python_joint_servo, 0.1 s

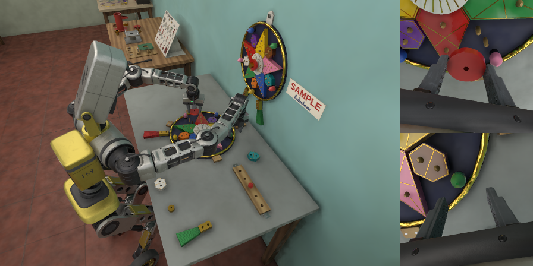R joints 90 22 -83 39 -93 94 -56, 616 -236 65, 1 4 -100, 96 -28 0, 57. L joints 105 1 -109 57 101 -83 -88, 564 24 86, 16 14 -98, -62 78 1, 52. Torso joints 291. Base. Camera -96 -746 900, 48 53 -70, 74 -67 0
right.servo_j([1.579, 0.377, -1.440, 0.689, -1.632, 1.638, -0.976])
right.gripper.move(0.057)
left.servo_j([1.838, 0.022, -1.910, 1.000, 1.763, -1.457, -1.539])
left.gripper.move(0.052)
torso.move(0.291)
base.move(0.000, 0.000, 0.000)

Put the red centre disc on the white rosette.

right.servo_j([1.589, 0.470, -1.489, 0.692, -1.678, 1.648, -1.466])
left.servo_j([1.829, -0.132, -1.892, 0.906, 1.782, -1.483, -1.477])
left.gripper.move(0.043)
